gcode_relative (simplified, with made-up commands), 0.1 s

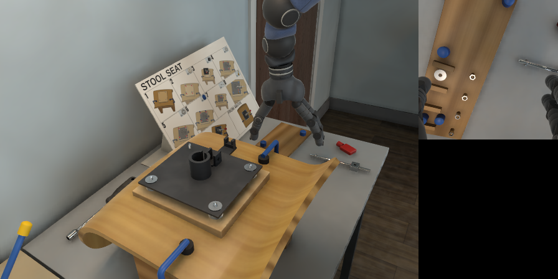R 183 -865 80, -9 7 -99, -79 60 12, 152, tips 0 -92 176, 15 90 178, -15 91 178. Base. Camera 601 -107 625, -21 -81 -54, -95 29 -7

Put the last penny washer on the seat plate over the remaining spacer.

G91 G1 X-0.7 Y0.8 Z-0.9 A0.0 B0.3 C0.0 S152.3
